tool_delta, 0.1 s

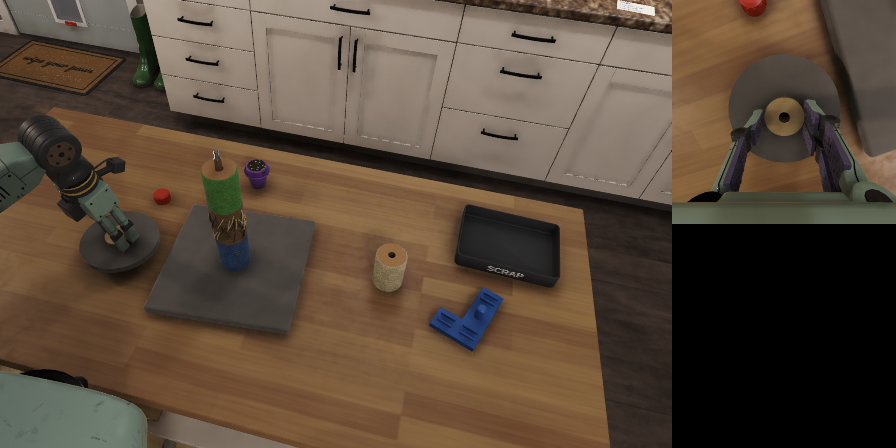R -403 748 639, 8 99 13, 84 0 -54, 48. Base. Camera 806, 3 74 67, 100 -4 0

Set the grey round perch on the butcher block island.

R499500504500500500493 B500500500
